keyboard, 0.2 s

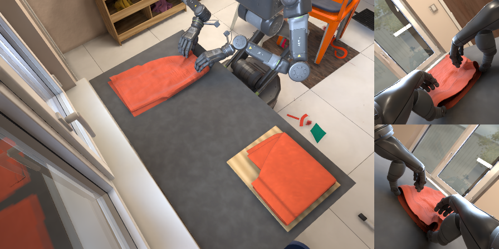R -69 978 1017, -25 87 -43, -44 -50 -75, 50, tips 15 14 125, 21 79 125, 4 80 125, -12 80 121, -27 82 109. L -1 978 911, -48 87 -14, 83 50 23, 50, tips 15 -14 125, 21 -79 126, 4 -79 125, -12 -80 122, -27 -82 109. Base. Camera 1009, -7 86 51, 100 8 0

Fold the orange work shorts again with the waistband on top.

R> a2 s2 L> a2 s1 x1 thumb 0 1 -1
